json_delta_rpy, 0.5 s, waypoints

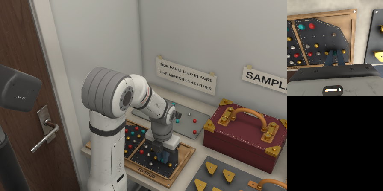R 380 6 840, 0 0 -100, -4 -100 0, 13. Camera -344 -394 1849, 64 41 -65, 50 -86 -5

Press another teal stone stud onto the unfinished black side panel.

{"arm": {"position": {"x": -0.4, "y": 0.1, "z": -13.3}, "rotation": {"roll": 0.0, "pitch": -0.2, "yaw": 0.0}, "grip": 0.00}}
